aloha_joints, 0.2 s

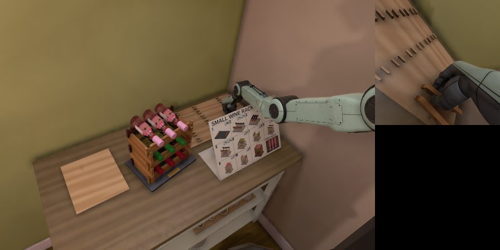R joints 1 43 31 -6 -49 -21, 778 -30 42, -16 -30 -94, 93 27 -24, 10, tips 20 41 148, 31 70 150, 8 70 150, -13 48 76. Torso joints 833. Base. Camera -182 585 1012, 68 -24 -70, -28 -96 6
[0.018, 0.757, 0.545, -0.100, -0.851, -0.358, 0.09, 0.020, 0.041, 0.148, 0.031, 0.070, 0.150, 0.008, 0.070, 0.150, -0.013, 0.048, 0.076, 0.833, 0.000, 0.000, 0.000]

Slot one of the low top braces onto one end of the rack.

[0.018, 0.742, 0.593, -0.097, -0.883, -0.362, 0.00, 0.020, 0.045, 0.147, 0.031, 0.068, 0.149, 0.008, 0.068, 0.149, -0.013, 0.049, 0.075, 0.833, 0.000, 0.000, 0.000]
